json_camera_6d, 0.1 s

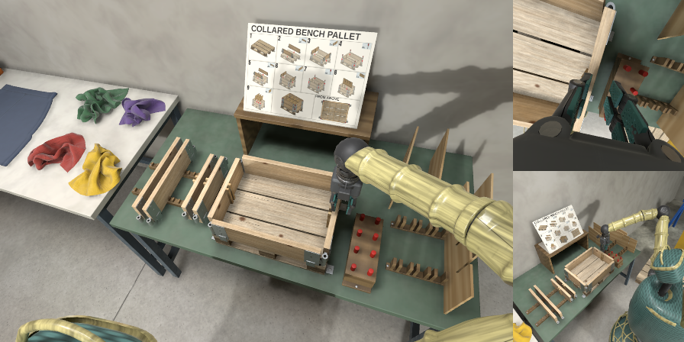R 263 98 953, 12 60 79, 94 20 -28, 33. Base. Camera 1062, -11 -60 -79
{"arm": {"position": [0.263, 0.098, 0.953], "rotation": [0.327, -0.778, 0.537, 0.938, 0.197, -0.285], "gripper": 0.033}, "base": [0.000, 0.000, 0.000]}

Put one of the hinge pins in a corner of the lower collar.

{"arm": {"position": [0.266, 0.111, 0.946], "rotation": [0.327, -0.776, 0.539, 0.938, 0.196, -0.287], "gripper": 0.033}, "base": [0.000, 0.000, 0.000]}
